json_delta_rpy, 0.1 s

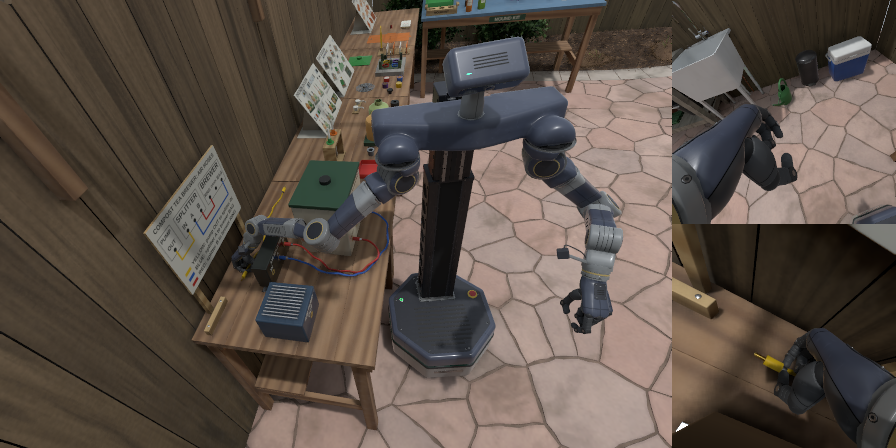R 81 -811 797, 27 8 -96, -20 -97 -14, 0, tips 18 36 106, 19 55 107, 7 44 68, -10 40 60, -21 39 55. L 451 197 934, 0 -29 -96, -100 0 0, 14, tips 17 -26 107, 17 -68 107, 7 -43 74, -5 -39 67, -29 -38 58. Base. Camera 925 -312 1868, -70 -9 -71, 1 99 -14

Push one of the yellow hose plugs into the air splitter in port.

{"right": {"position": {"x": 0.1, "y": 0.1, "z": 3.2}, "middle": {"middle_x": 0.0, "middle_y": 0.0, "middle_z": -1.8}, "ring": {"ring_x": 0.1, "ring_y": 0.8, "ring_z": -1.6}, "little": {"little_x": -0.4, "little_y": 0.8, "little_z": -1.1}}}
